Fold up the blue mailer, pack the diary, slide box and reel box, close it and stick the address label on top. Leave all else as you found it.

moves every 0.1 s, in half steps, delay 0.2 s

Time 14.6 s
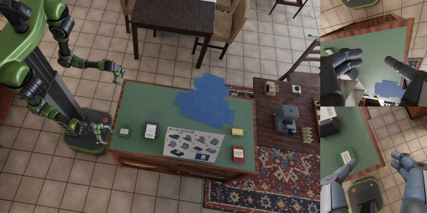C565 R424901381549582471459493409076t500453646i512546647m488546647e311847417 L438901503510597479543514589044t500531629i512470631m488470631e340850516

B500565499
B500563500
B500560500
B500555500
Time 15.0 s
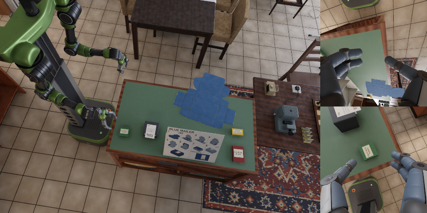C565 R429901405549582471459493409076t500453646i512546647m488546647e316847438 L443901527510597479543514589044t500531629i512470631m488470631e344850537

B500550500
B500545500
B500539500
B500532500
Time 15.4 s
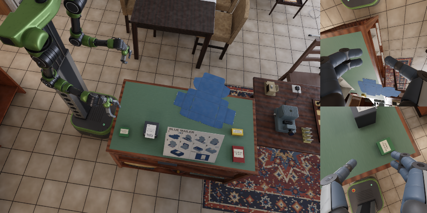C565 R434901430549582471459493409076t500453646i512546647m488546647e322847466 L448901553510597479543515589044t500531629i512470631m488470631e351850565

B500526500
B500519500
B500511500
hold
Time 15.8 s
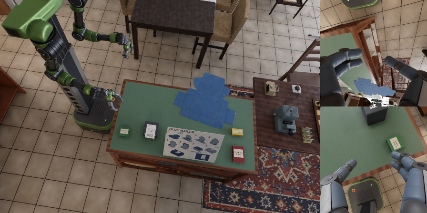C565 R437901442549582471459493409076t500453646i512546647m488546647e324847478 L451901564510597479543515589044t500531629i512470631m488470631e353850577

hold
hold
hold
hold
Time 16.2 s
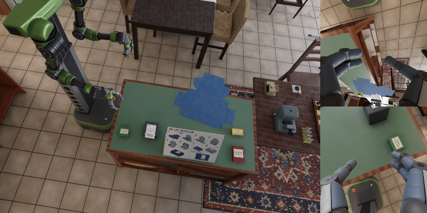C565 R437901442549582472459493409076t500453646i512546647m488546647e324847479 L451901564510597480543514589044t500531629i512470631m488470631e353850577

hold
B500501499
B499505495
B498513486
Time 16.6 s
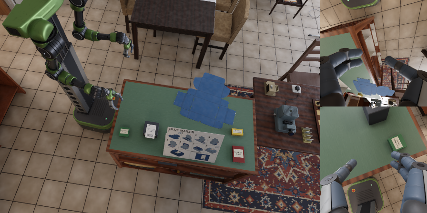C565 R437901442549582471459493409076t500453646i512546647m488546647e324847478 L451901565510597479543514589044t500531629i512470631m488470631e353850577

B497523477
B496532468
B495540460
B495548452
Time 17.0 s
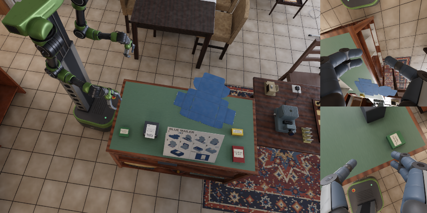C565 R432901444548582469453494412076t500453646i512546647m488546647e322847489 L454901566509597479549514586044t500531629i512470631m488470631e357850586

B495554446
B494559440
B494562436
B494565433
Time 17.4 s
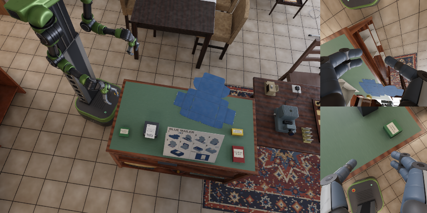C565 R423901454543582462442493419076t500453646i512546647m488546647e320847508 L461901571506597478560514579044t500531629i512470631m488470631e366850600

B494567432
B494567432
B494566433
B494563436
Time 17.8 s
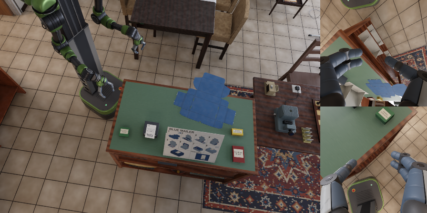C565 R411901470533582454425493434076t500453646i512546647m488546647e324847550 L474901575501597477576514563044t500531629i512470631m488470631e391850628

B495560440
B495555444
B495548450
B495541458
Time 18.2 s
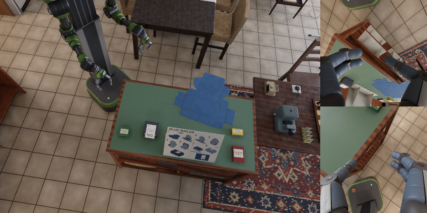C565 R405901485524582448414493449076t500453646i512546647m488546647e333847579 L486901577496597477587514548044t500531629i512470631m488470631e414850643

B496533466
B497525474
B498516483
B499508492
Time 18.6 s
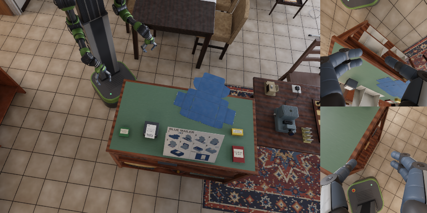C565 R403901493519582446409493458076t500453646i512546647m488546647e340847593 L493901577494597478591515539044t500531629i512470631m488470631e426850649

B500505494
B502511487
B503521475
B505531464
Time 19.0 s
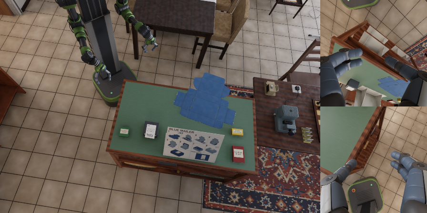C565 R401901495517582446408494462076t500453646i512546647m488546647e344847599 L494900575494597478592514536044t500531629i512470631m488470631e432850651

B507539454
B509547445
B510553438
B512557432
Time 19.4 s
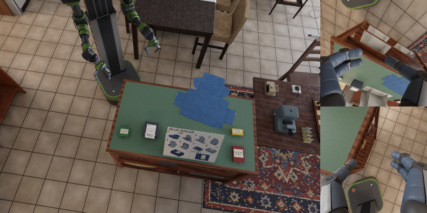C565 R400901502509582444404493474076t500453646i512546647m488546647e356847612 L503901569491597479596514523044t500531629i512470631m488470631e451850652

B513561427
B514563423
B514564422
B514564423
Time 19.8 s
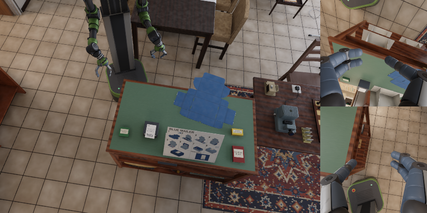C565 R400901511497582443400493496076t500453646i512546647m488546647e381847628 L515901555486597482599514502044t500531629i512470631m488470631e483850647

B513563425
B512559428
B511555434
B510549441
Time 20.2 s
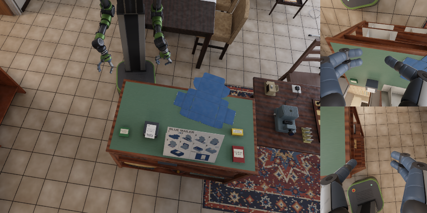C565 R402901520486582445401493516076t500453646i512546647m488546647e403847637 L524901540483597485597514482044t500531629i512470631m488470631e506850639

B508542449
B506535458
B504527468
B503517479
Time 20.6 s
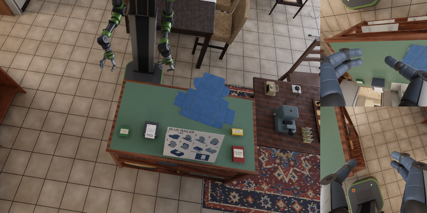C565 R405901528476582448406493533076t500453646i512546647m488546647e431847643 L528901524480597488592515465044t500531629i512470631m488470631e532850623

B501508491
B500504498
B500507500
B500514500
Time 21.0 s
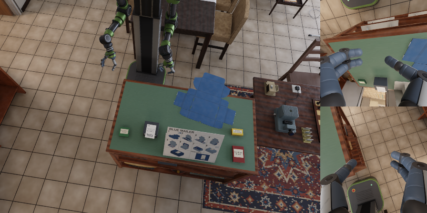C565 R406901529474582449407493537076t500453646i512546647m488546647e437847644 L529901521480597489591514461044t500531629i512470631m488470631e537850619

B500522501
B500529501
B500535500
B500540500
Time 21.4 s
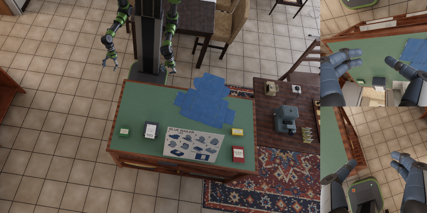C565 R412901528474582449407494537076t500453646i512546647m488546647e442847643 L534900521480597489591514461044t500531629i512470631m488470631e542850619

B500546500
B500550501
B500555501
B500559500
